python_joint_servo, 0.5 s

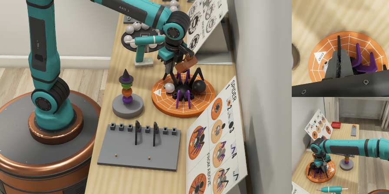R joints 9 0 107 5 81 29, 612 -73 890, -14 11 -99, 63 78 0, 5. Camera 798 -1572 2042, -14 75 -65, 99 16 -3
arm.servo_j([0.164, 0.007, 1.869, 0.083, 1.415, 0.500])
arm.gripper.move(0.005)

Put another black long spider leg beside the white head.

arm.servo_j([0.163, 0.009, 1.868, 0.082, 1.416, 0.502])
arm.gripper.move(0.020)
